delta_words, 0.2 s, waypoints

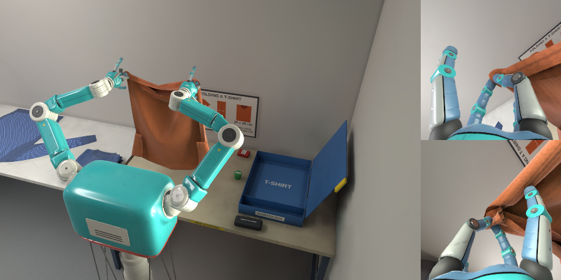R -80 722 1497, 32 6 95, -95 1 32, 0, tips 0 -5 124, 75 0 122, 0 8 123, -75 0 122. L -451 725 1615, 32 7 95, 95 0 -32, 0, tips 0 14 120, 76 0 122, 0 4 121, -76 0 122. Base. Camera 1456, 0 58 82, 100 1 0

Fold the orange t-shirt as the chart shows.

R left 4 up 1 near 27 tipaway 0t500530474i500500500m500463465r500500500 L left 4 up 1 near 27 tipaway 0t500478484i500500500m500532465r500500500 B500500500
